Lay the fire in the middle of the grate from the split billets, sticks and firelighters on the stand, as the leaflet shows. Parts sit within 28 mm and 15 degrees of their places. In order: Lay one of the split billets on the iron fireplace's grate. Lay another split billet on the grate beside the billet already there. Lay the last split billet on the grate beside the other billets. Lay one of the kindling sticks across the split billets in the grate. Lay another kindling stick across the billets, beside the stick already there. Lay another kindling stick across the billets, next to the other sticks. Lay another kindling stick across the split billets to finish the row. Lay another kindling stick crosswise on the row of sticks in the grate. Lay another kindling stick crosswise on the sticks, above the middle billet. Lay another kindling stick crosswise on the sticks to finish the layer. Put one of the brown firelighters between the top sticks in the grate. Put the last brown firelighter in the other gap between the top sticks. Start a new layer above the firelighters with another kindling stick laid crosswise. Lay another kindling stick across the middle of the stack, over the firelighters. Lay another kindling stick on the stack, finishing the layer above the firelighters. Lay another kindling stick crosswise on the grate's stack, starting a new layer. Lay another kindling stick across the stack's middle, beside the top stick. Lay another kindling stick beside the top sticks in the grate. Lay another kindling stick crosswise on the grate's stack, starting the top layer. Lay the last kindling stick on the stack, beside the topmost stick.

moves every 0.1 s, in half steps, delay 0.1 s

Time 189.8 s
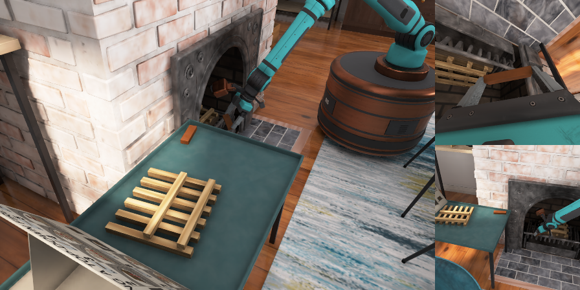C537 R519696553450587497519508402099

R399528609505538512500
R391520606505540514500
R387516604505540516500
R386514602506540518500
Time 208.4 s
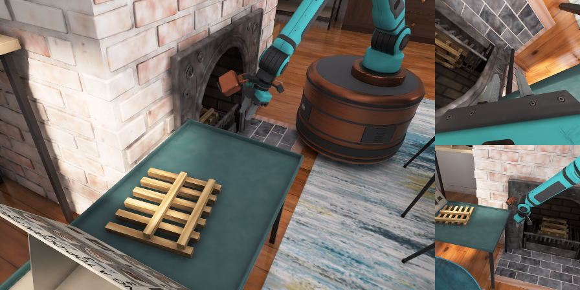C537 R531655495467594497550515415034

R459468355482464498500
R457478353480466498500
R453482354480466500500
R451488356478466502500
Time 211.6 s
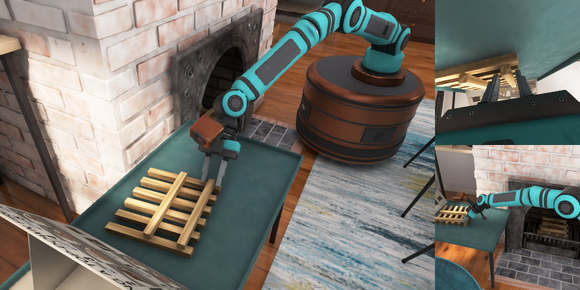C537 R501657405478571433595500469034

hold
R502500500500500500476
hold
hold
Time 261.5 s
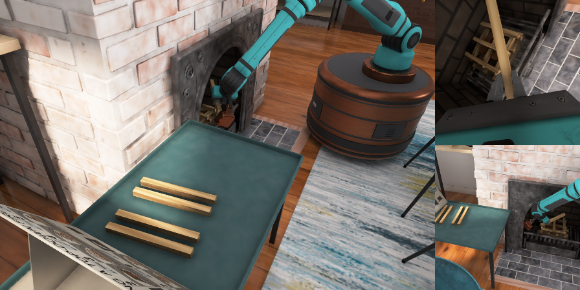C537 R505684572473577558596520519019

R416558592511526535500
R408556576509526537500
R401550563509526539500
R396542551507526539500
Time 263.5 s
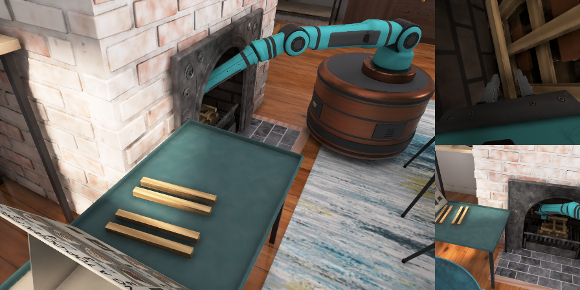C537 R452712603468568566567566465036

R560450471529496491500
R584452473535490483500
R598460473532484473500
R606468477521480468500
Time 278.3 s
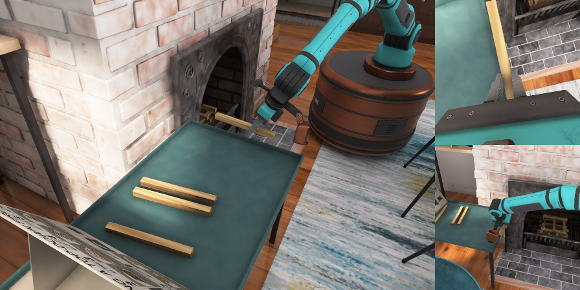C537 R538652472463590524550497586019

hold
hold
hold
hold
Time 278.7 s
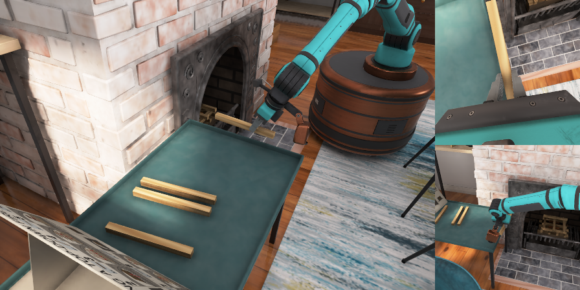C537 R538652472463590524551497586019

hold
R493504535500506502500
R482506570500514502500
R471512607498520504500
R465514626499524506500
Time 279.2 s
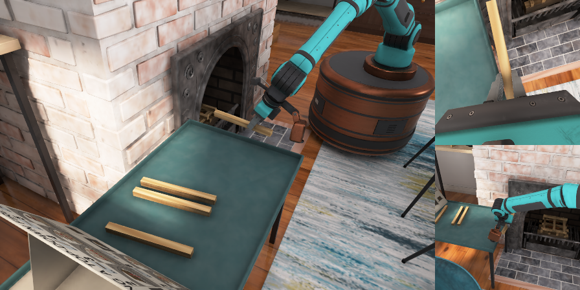C537 R535653481464590526556498583019

R462518638501526508500
R462522642501528508500
R460530642501530510500
R458534640503530512500
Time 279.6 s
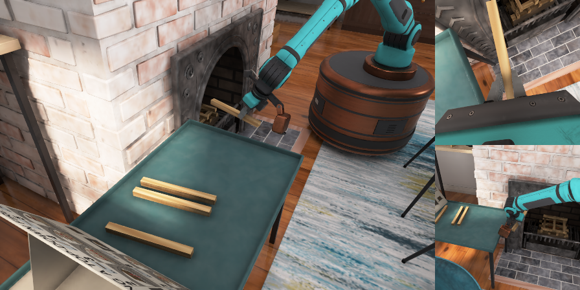C537 R528657504464588531568501573019

R458540638505530514500
R456546636505532514500
R456548634505532516500
R456552634506532518500
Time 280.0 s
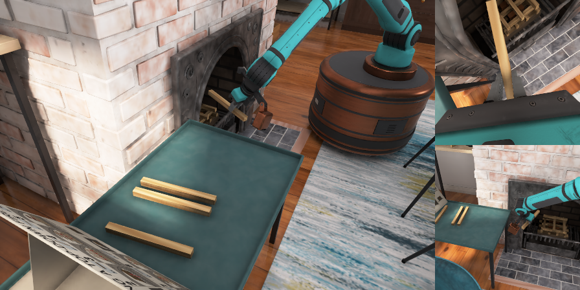C537 R520664526465585540580505560019

R455552632506532520500
R455552632506532520500
R455554632506532520500
R455556632506532520500
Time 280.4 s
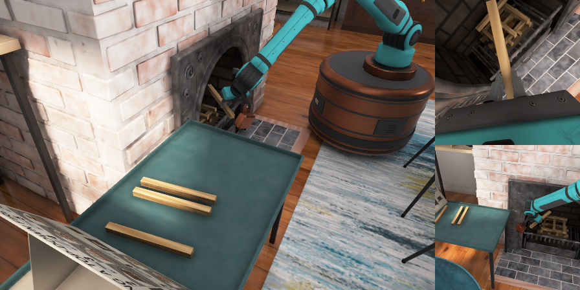C537 R512673548464580549589513544019

R455556628506532522500
R451556629504532524500
R447558625504534526500
R442558621502536528500
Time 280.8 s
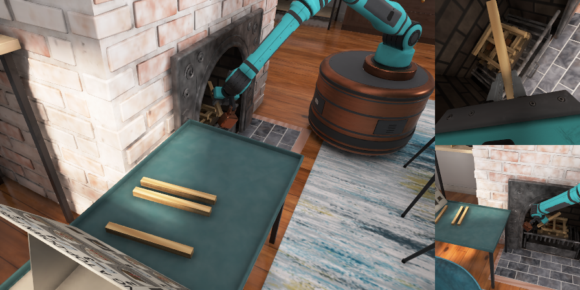C537 R504682570465574558593524527019

R437558608501536530500
R432554592499536532500
R428550575495536533500
R425548559493538533500
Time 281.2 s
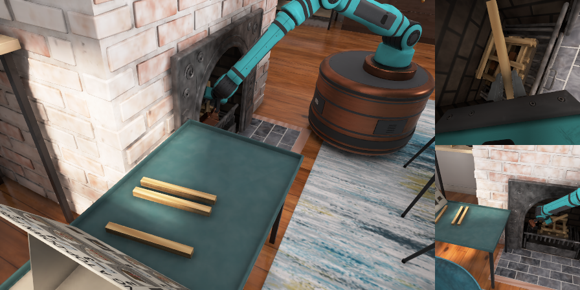C537 R492692586466569565592540506019

R424546549491538533500
R423546541489536533500
R423548539487534533500
R425550539483534532500
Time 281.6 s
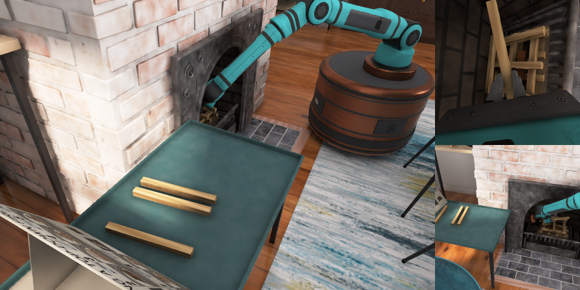C537 R479700594469567567582555483019

R435556534480530524500
R448558531477524518500
R468554521
R485542509491506507517
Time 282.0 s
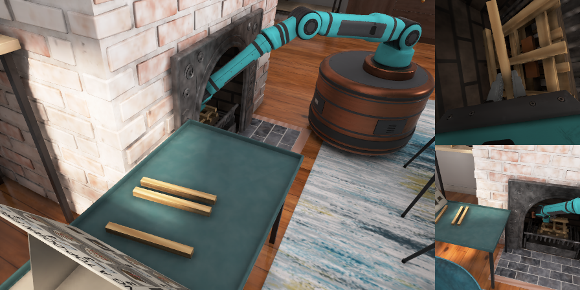C537 R470710599471571564571561465019

R494526505
R500512502
hold
R504498498
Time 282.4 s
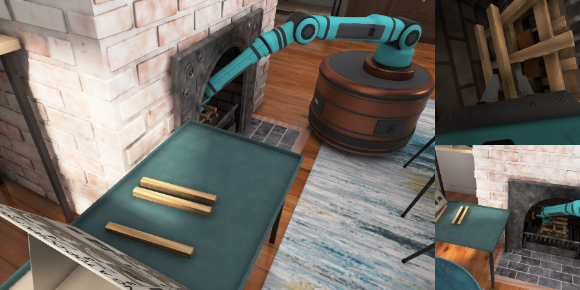C537 R469713600471572563570561463036

R507486487
R516470475500498498500
R533454461504492496500
R552444453507486489500
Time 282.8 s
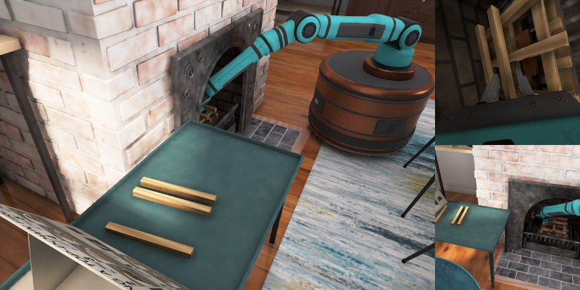C537 R471710597471572563571561465036

R568442454509476483500
R579448461510470475500
R582454471510466471500
R578460477510466471500
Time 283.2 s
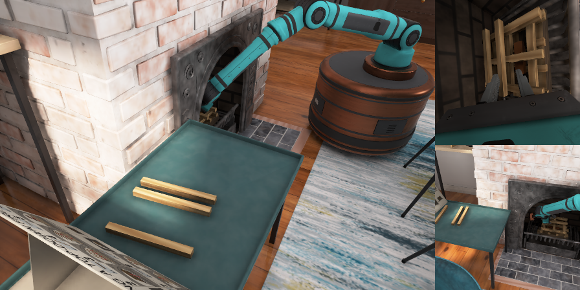C537 R483701590469572563582553480036

R555472485506474479500
R530486493503486488500
hold
hold
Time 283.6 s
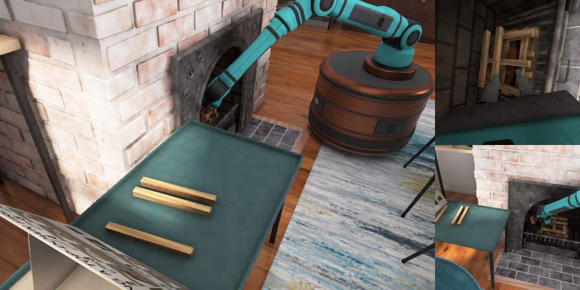C537 R489697588468573561589546492036

R502498500
hold
R513490493501494494497
R533476483503482484497
R551460465504470476500
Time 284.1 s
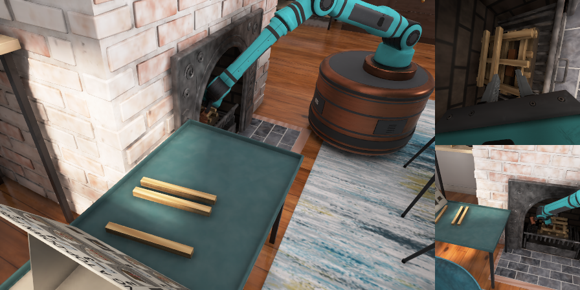C537 R491696587469573560590542495033

R560450447504464472500
R559444423501462470500
R554442401499460470500
R548440385498460472500
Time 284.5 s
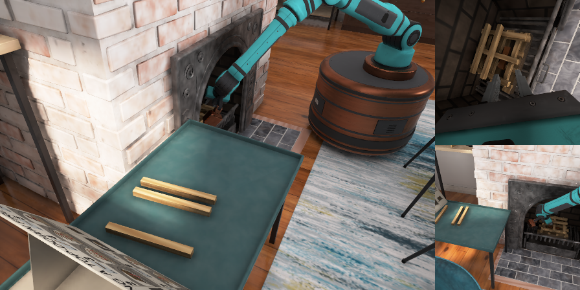C537 R501687576469578555595527516033

R543436374498462474500
R541438368496464476500
R538438364494464478500
R536440364494464480500
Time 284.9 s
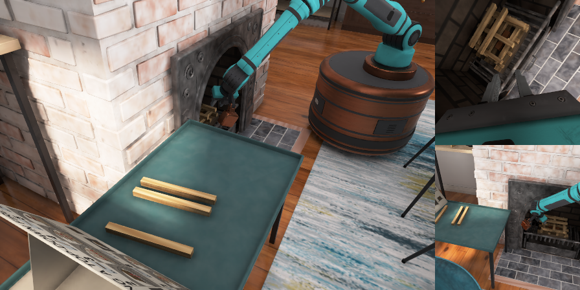C537 R508677555469583547592514536033

R536440364494464480500
R536442364494464480500
R536444364492464483500
R536444362492464483500
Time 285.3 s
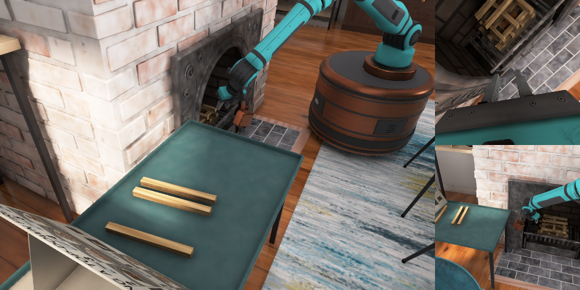C537 R513668532470588538583506555033

R536446362493464485500
R536450360495466484500
R536454358495466486500
R538460358495466486500
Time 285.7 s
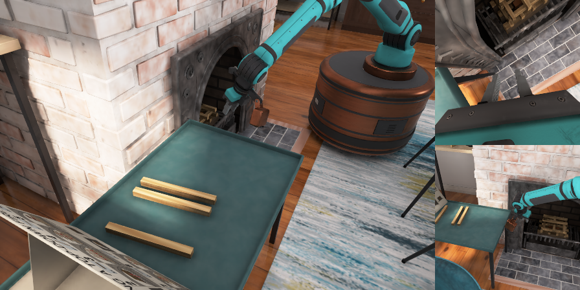C537 R519659509471591529571500571033

R538464356493466489500
R538468356493466489500
R539474354493466491500
R540482356493464491500
